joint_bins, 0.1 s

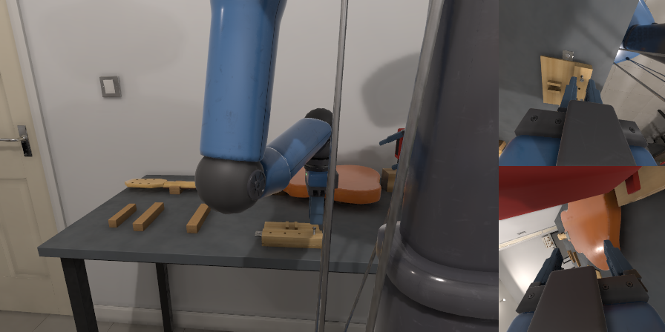R joints 17 19 75 60 -89 5, 596 -173 154, 30 82 -50, -18 -47 -87, 81. L joints -30 -21 124 0 -103 -60, 274 104 75, 0 0 -100, -100 1 0, 21. Torso joints 800. Base. Camera -389 195 391, 96 10 -27, 10 -100 -2

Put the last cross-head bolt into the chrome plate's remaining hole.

128 128 128 128 128 128 220 127 127 127 128 130 129 57 128 128 128 128
